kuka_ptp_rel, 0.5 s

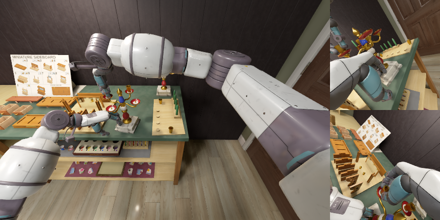R joints 118 28 -83 93 58 -77 60, 847 17 226, 1 1 -100, 99 12 1, 12, tips 19 43 153, 34 74 154, 9 76 154. L joints 65 28 -31 94 79 -65 -42, 770 41 43, 13 -34 -93, -30 88 -36, 61, tips 22 -17 153, 30 -99 155, 6 -99 154. Torso joints 418. Base. Head -24 40. Camera 217 -35 561, 71 -32 -63, -41 -91 0

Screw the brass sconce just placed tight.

R: PTP_REL {A1 1.34, A2 -1.97, A3 -1.25, A4 -0.58, A5 -1.77, A6 -6.12, A7 10.24}
R: GRIP(0.0)
R: SET_thumb({thumb_x 0.2, thumb_y -1.3, thumb_z 0.9})
R: SET_index({index_x 0.2, index_y 0.7, index_z 1.1})
L: PTP_REL {A1 0.26, A2 0.04, A3 0.04, A4 0.26, A5 -0.07, A6 -0.14, A7 0.30}
L: GRIP(57.8)
SET_torso({t1 -2.4})
